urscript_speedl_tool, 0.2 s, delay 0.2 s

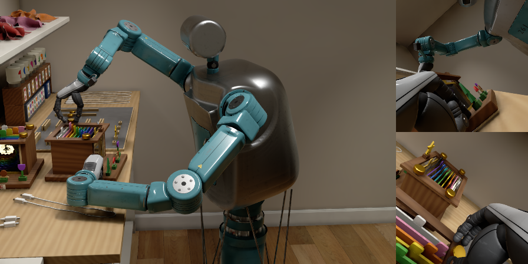R -423 483 1703, 0 100 0, -99 0 11, 25, tips 15 26 123, 24 62 123, 5 69 125. L -297 610 1515, 0 64 77, 0 77 -64, 0, tips 21 -44 81, 17 -51 125, 6 -44 75. Base. Camera 638, 0 30 96, 100 -1 0

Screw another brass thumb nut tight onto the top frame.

speedl(in_tool([0.000, -0.005, -0.041, 0.00, 0.00, 0.00]), a=5) # right
rq_move(168) # right
set_thumb([0.000, 0.000, 0.000]) # right
set_index([0.000, 0.000, 0.000]) # right
set_middle([0.000, 0.000, 0.000]) # right
speedl(in_tool([0.000, 0.000, 0.000, 0.00, 0.00, 0.00]), a=5) # left
rq_move(255) # left
set_thumb([0.000, 0.000, 0.000]) # left
set_index([0.000, 0.000, 0.000]) # left
set_middle([0.000, 0.000, 0.000]) # left
set_base([0.000, 0.000, 0.00])
